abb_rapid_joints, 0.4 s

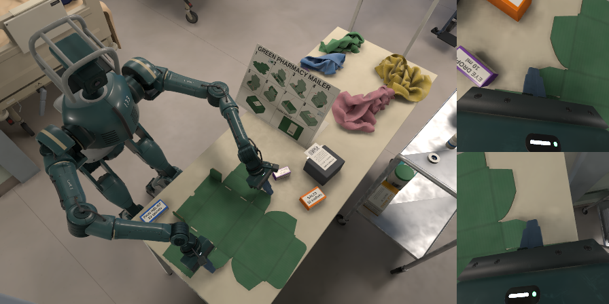R joints 97 26 -113 65 -102 49 51, 704 -199 29, 58 -1 -82, -4 -100 -2, 0. L joints 85 25 -89 60 65 -59 42, 713 179 28, 57 -2 -82, -1 -100 1, 0. Torso joints 315. Base. Camera 909 -384 1248, -31 43 -85, 81 58 0
T_ROB_R: MoveAbsJ [97.4,26.4,-112.9,64.9,-102.0,48.9,50.6], vmax, fine, tool0;
T_ROB_R: g_MoveTo 0.0;
T_ROB_L: MoveAbsJ [85.3,24.8,-89.4,60.5,64.9,-58.6,42.2], vmax, fine, tool0;
T_ROB_L: g_MoveTo 0.0;
Set_torso [315.3];
Set_base [0.0,0.0,0.0];

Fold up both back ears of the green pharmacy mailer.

T_ROB_R: MoveAbsJ [96.2,28.5,-107.1,65.2,-95.4,45.4,48.6], vmax, fine, tool0;
T_ROB_R: g_MoveTo 4.4;
T_ROB_L: MoveAbsJ [84.1,25.6,-83.4,60.3,71.6,-56.0,40.9], vmax, fine, tool0;
T_ROB_L: g_MoveTo 2.3;
Set_base [-0.1,-0.1,0.0];
